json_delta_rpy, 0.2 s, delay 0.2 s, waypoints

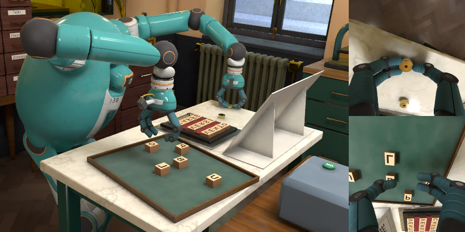R 418 -355 84, 0 0 -100, -92 39 0, 38, tips 0 -28 129, 12 26 131, -12 26 131. L 539 246 4, 0 1 -100, 99 -11 0, 17, tips 0 18 130, 12 -17 131, -12 -16 131. Base. Camera 705 -1323 523, -23 91 -34, 96 27 6

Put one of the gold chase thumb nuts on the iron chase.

{"right": {"rotation": {"roll": -0.2, "pitch": -0.1, "yaw": -0.3}, "thumb": {"thumb_x": 0.0, "thumb_y": 0.1, "thumb_z": 0.0}, "index": {"index_x": 0.0, "index_y": 0.0, "index_z": 0.1}, "middle": {"middle_x": 0.0, "middle_y": 1.0, "middle_z": 0.1}}, "left": {"position": {"x": 0.1, "y": 0.1, "z": 1.8}, "grip": 0.01, "thumb": {"thumb_x": 0.0, "thumb_y": -4.0, "thumb_z": -4.0}, "index": {"index_x": 0.0, "index_y": 3.8, "index_z": -1.9}, "middle": {"middle_x": 0.0, "middle_y": 3.0, "middle_z": -3.0}}, "base": {"forward": 0.0, "left": 0.1, "turn_left": 0.0}}
